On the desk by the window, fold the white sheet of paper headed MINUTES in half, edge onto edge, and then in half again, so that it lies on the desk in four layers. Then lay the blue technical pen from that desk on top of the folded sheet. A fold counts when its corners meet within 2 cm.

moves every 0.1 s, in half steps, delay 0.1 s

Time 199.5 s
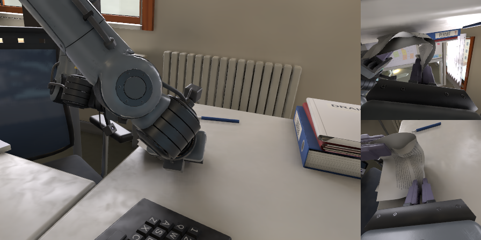C521 R506572377516562577598499481013e436472333 L496556395598510481521468592007e430492456

L496502486520506497500
L494502481528506495500
L494506478534508496500
L493508476538510498500
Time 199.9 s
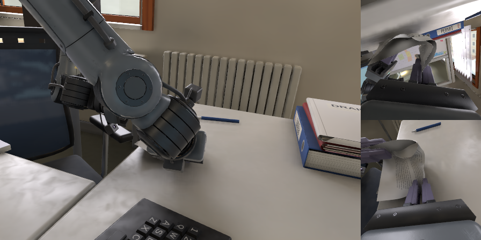C521 R506572377516562577598499481012e436472333 L496556392597511479524452584007e430492454

L495508475539510499500e517490493
L495510475539512499500e519490494
L494510477538512498500e520490497
L494514478538512500500
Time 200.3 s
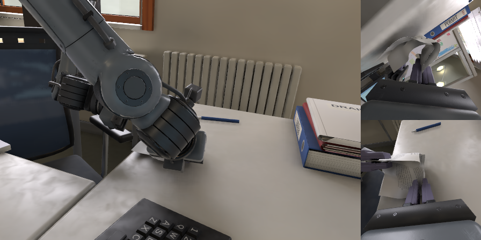C521 R506572377516562577598499480012e436472334 L495558387595516475529429564007e433490453

L497514476538510502500
L496516478537510504500
L496516478539508503500
L497518480539506503500
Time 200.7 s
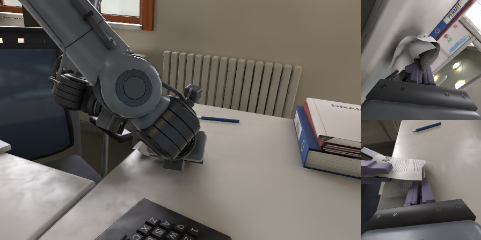C521 R506572377516562577598499480012e436472333 L494561382593525474534414539007e437488452

R495504502 L497522480538506505500
L497524480538506505500
L496528482537504504500
L496530486532504504500
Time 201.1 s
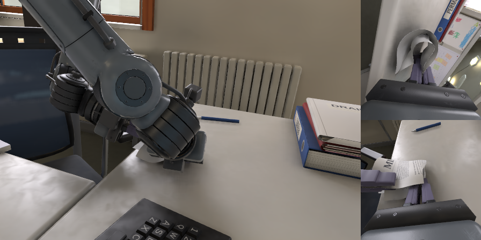C521 R506572376516562577598499480012e436472333 L494565379592534480536407510007e438487449

R495502502 L496528491524504502500
R494496499 L495528493515502501500
R490490485 L494524494509502500500
R488482468497500501500 L496516495504502502500
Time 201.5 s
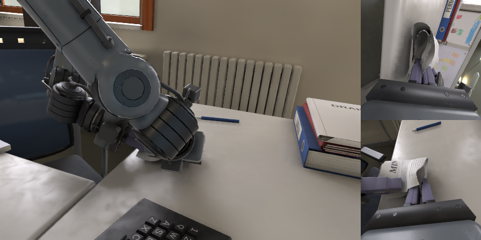C521 R505572375516562577598499480012e436471330 L493571377592536486536407496007e432487443

R490476456496500503500
R490480463497500501500 L501506498
R493492483
R496500498
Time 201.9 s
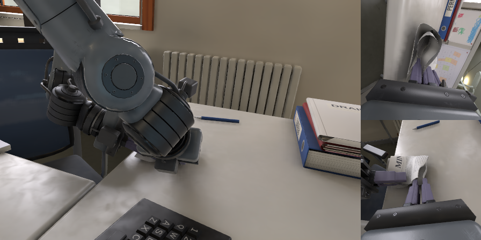C521 R503568367516564575598499480012e437464319 L493572377592537485536407494007e430488442

hold
hold
L498498499500500500500
hold
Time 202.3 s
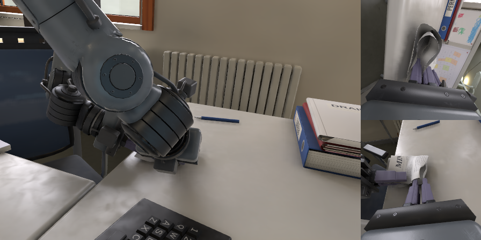C521 R503568368516564576598499480012e437463318 L493572377592537485536407494007e430488442

hold
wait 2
R497496489497500501500 L502502501
R494492477495500502500 L502504501499500502500
R495484472492500502500 L500504500
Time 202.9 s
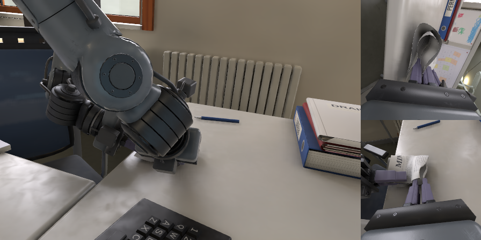C521 R502568367515564575598499480012e437462317 L493572377592537485536407494007e431488442

R493474480486500504497e510452460
R494458494482500504500e510438453 Le502498496
R494446506482498504500e511432458
R495452513482498504500e512442473
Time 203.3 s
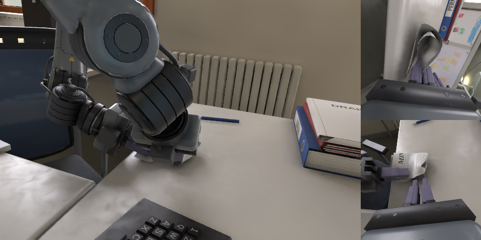C521 R501562363514571569598500480012e439452309 L493572377592537485536407494007e431487442

R495466518479500505493e513458489
R500484534479500505500
R507498549479500505500
R511504556481500506500
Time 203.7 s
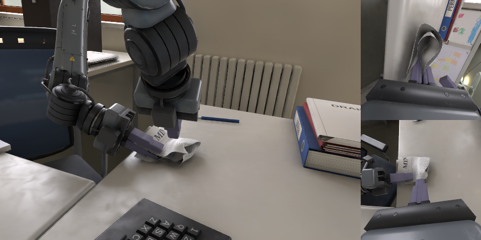C521 R500555367512581557598499480000e442442306 L493572377592537485537407495007e431487442

R513506548485500503500
R511522531490500501500
R511542517495500502500
R511556506
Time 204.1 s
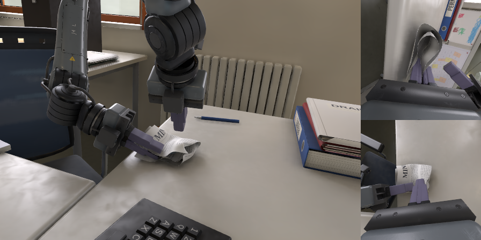C521 R503557377510588547598500480000e448443317 L493572377592537485537407495007e431487442

R513558500
R511552497
R503548499
R499540502
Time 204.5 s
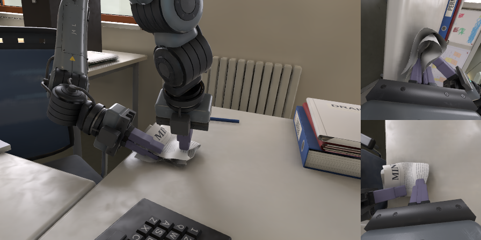C521 R507568377510588546598500480000e448452327 L493572377592537485537407494007e431487442

R499528502
R497514501498500499500
R497492501
R499472502
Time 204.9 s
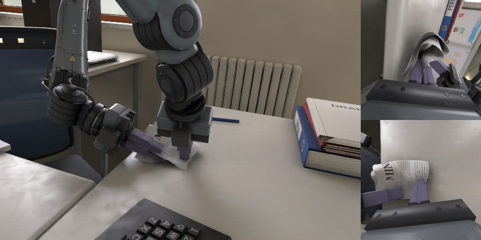C521 R507572378509588547598500481000e447456331 L493572377592537485537407494007e431487442

R499462506
R501458519
R502460530
R506476540
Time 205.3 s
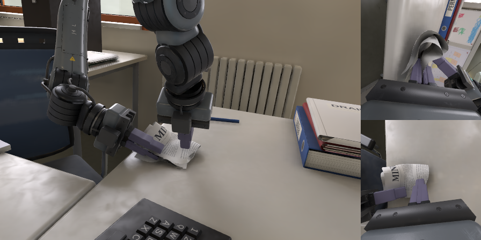C521 R507565379510588546598499481000e449450326 L493572377592537485537407495007e431487442

R509496539
R509524534
R508542523
R505544512
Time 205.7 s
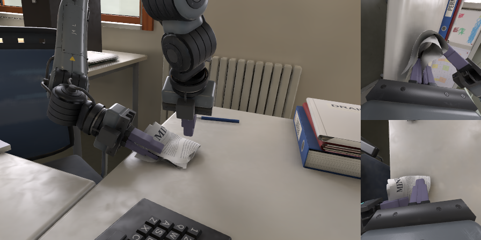C521 R509564387509588546598500481000e451450332 L493572377592537485537407495007e431487442

R503538504
R501532498
R501526498
hold
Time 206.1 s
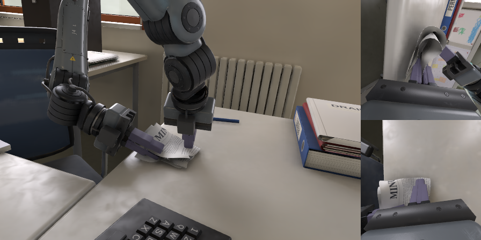C521 R509572389509588547598500481000e448457341 L494572377592537485537407495007e431487442

hold
hold
hold
R499498497
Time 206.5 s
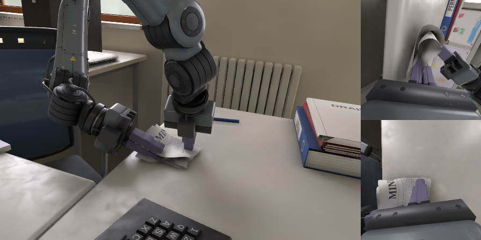C521 R510573389509588547598501481000e448459342 L494572377592537485537407495007e431487442

R499484497496500498500
R498470499493500501500
R492458502490500501510
R485450503486500501509
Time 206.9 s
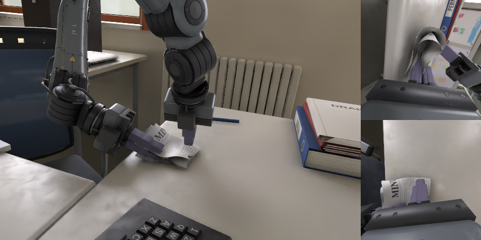C521 R509568389508590543598500481000e450455339 L493572377592537485537407495007e431487442

R477450506482500504518
R470460509477500506500
R465474511471500507519
R455490512468500508500
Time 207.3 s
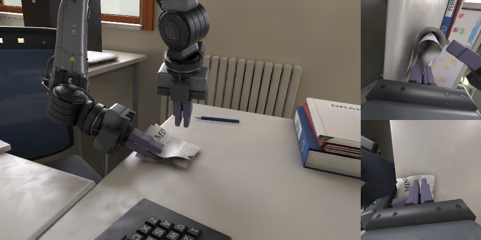C521 R504559390506596529598500481013e454443335 L493572377592537485537407495007e431487442

R450504512468500508511
R459518508475500505500
R474526506483500502500e496522537
R485542503489500503500e486544531
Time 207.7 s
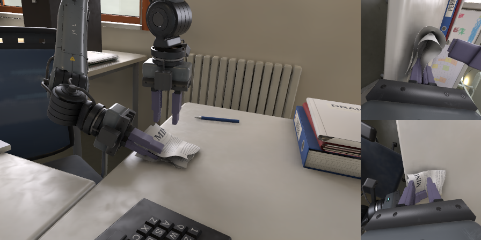C521 R495560392502600509598499481032e456440344 L493572377592537485537407495007e431487442

R492558502
R497556501
R500546500e480542524
R502534501e482536517
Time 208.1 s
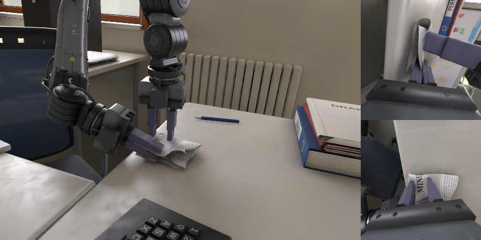C521 R493571393500600505598501481032e453450351 L494572377592537485537407495007e431488442

R500530500
R498528499
hold
hold
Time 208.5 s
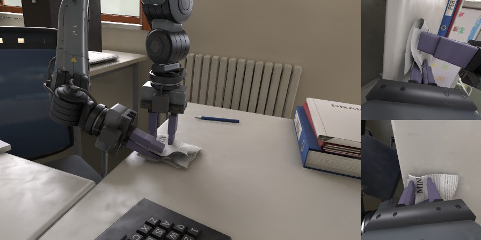C521 R494573393499600505598501481032e451453353 L494572377592536483535407496007e431488442

hold
hold
L494506499505496503510
L494506499505496503505
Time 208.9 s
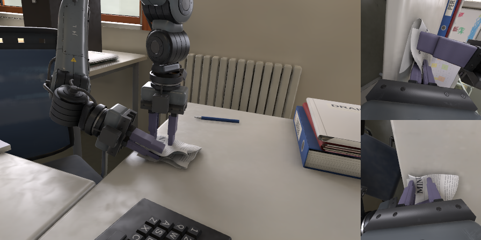C521 R494573393499600505598502481032e451454354 L494572377592535483535407496007e431488442

hold
R496516500
L493512501
hold
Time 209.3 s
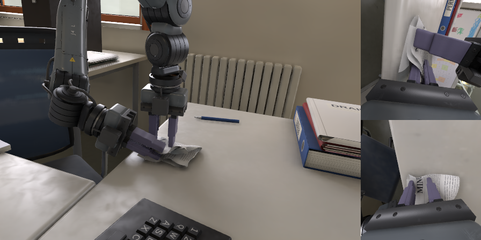C521 R494574393501600505598500481032e451454354 L494572377592535485535406495011e430488441

L493506501502500505508
R494508499 L497494501
R494506499 L500482500501500503511
L503484499
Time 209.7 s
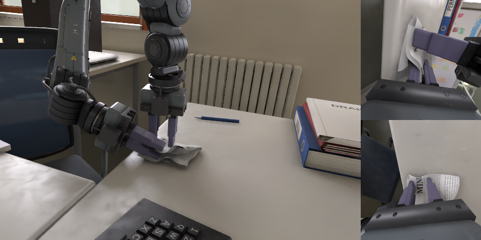C521 R494574393501600505598500481032e451454354 L494571377592537485537407494013e432487442

L504492497
hold
hold
hold
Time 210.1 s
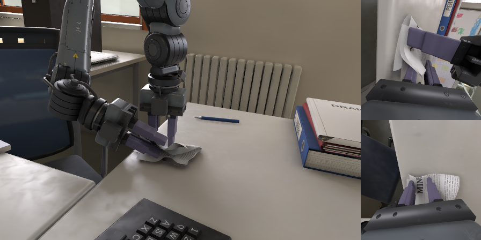C521 R494574393501600505598500481032e451454353 L494569377592537486537407494022e435486444

L497500501
L488496501
L476494503
L459492509
L446488512e497508514
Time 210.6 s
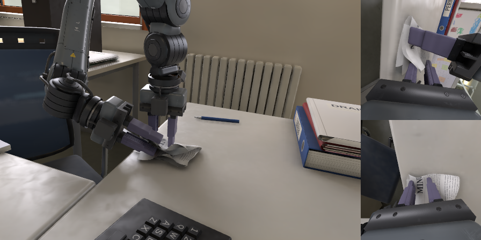C521 R494574393501600505598500481032e451454353 L491568377592537485537407494022e435486445

L441486512e484512512
L442486510e476514507
L452490508e476512503
L469494506e482508499
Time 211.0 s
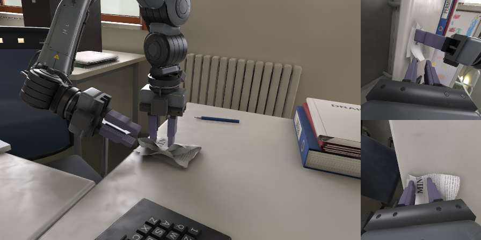C521 R494574393501600505598500480032e451454353 L479565380591538485537407494022e433489447

L485496503e489504499
hold
L498500499
hold
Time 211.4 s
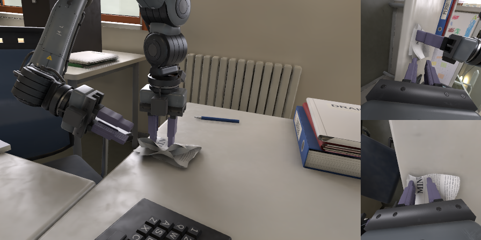C521 R494574393501600505598500480032e451454353 L476564380592537486537407494022e431490447

hold
hold
R497490501
R498474504
R504454502505500498500
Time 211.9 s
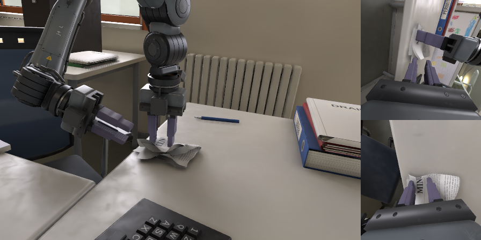C521 R493573393501600505598500481032e451454353 L476564380592537486537407494022e431490447

R506440497511500497503
R510438485522500496500
R512442477532500495504
R511462467535500494500
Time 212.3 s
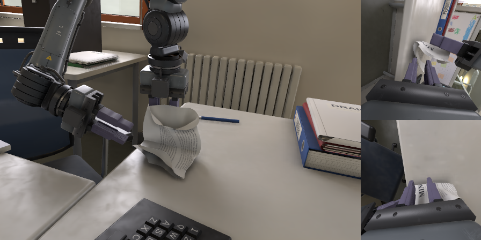C521 R495562392503599514598499481032e454445339 L476564380592537486537407494022e431490447

R508484461538500493503
R505494453540500494500
R503496445538500493500
R502498451531500494500
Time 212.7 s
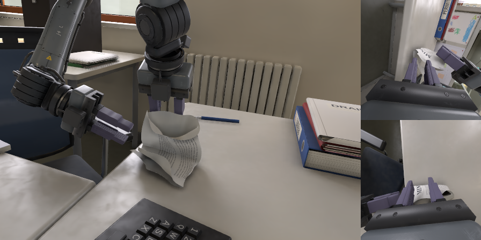C521 R497556384508591541598500480038e448444317 L476564380592537486537407494022e431490447

R500500462523500494500
R499500481
R498500495504500500503
R502500501502500501503
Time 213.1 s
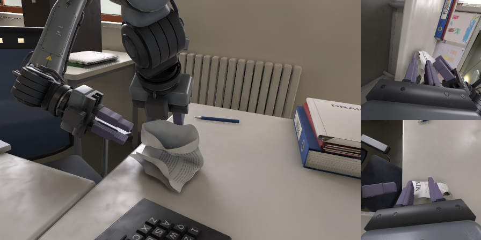C521 R497556375511582556598500480038e441447307 L476564380592537486537407494022e431490447

R502502501500500500503
R500502500498500499503
R498500499500500500503
R500500500500500500503
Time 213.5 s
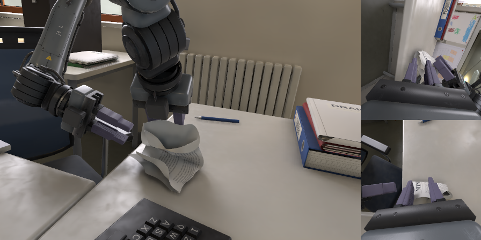C521 R497556375511582556598500480038e441447307 L476564380592537486537407494022e431490447

R500500500500500500497
hold
hold
R500500500500500500490
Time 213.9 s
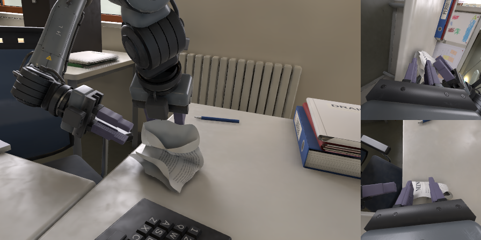C521 R497556375511582556598500481040e441447307 L476564380592537486537407494022e431490447

hold
R500500500500500500510
hold
hold
hold
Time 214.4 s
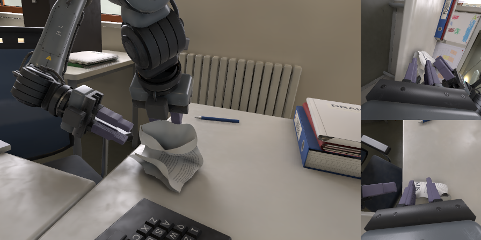C521 R497556375511582556598500481031e441447307 L476564380592537486537407494022e431490447

hold
R502500501 L502500501
hold
hold
hold
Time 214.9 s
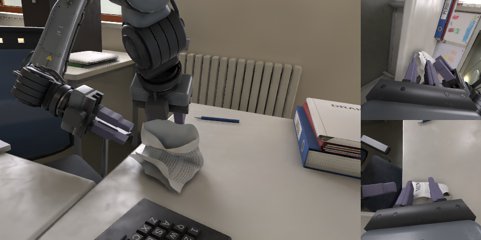C521 R497556375511582556598500481040e441447307 L476564380592537486537407494022e431490447

R510502503492506502497
R523506508482512504492
R535512507474516506500
R536520501470520509500
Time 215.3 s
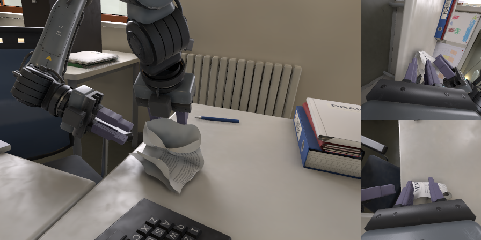C521 R499556376512586550597500476033e443446310 L476564380592537486537407494022e431490447

R536534492467522511500
R532546483466522513500
R522550485474518511500 L500500500
R512550491484510505500
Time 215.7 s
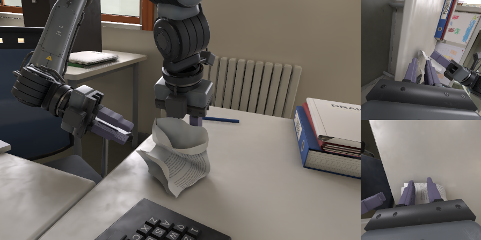C521 R507564374511596527592501461032e450448327 L476564380592537486537407494022e431490447

R502546492492506502500
R499536497
R496520500495500502500
R490510501489500503500
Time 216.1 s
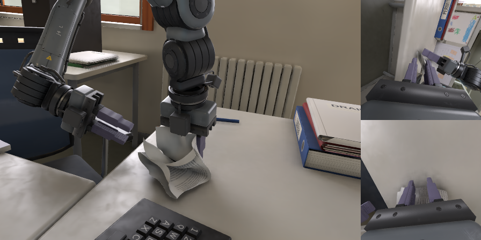C521 R509573373509598519590500456032e449455339 L476564380592537486537407494022e431490447

R481508506483500507500
R475510509480500512500
R477508508481500510500
R483506507487500507500
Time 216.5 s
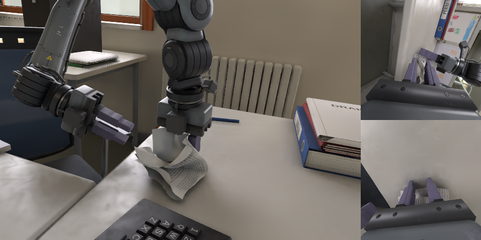C521 R505575374504600508590500456032e450456348 L476564380592537486537407494022e431490447

R490504501494500503500
hold
hold
hold
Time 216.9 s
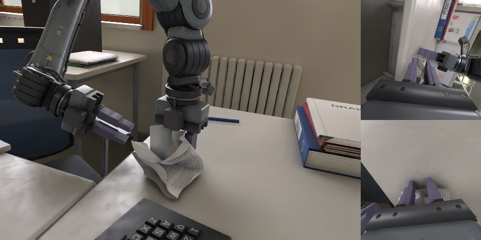C521 R504575375501600501590500456032e449457353 L476564380592537486537407494022e431490447

R500494509
R503484520503500499500
R507470529509498496500
R509458530513496493500
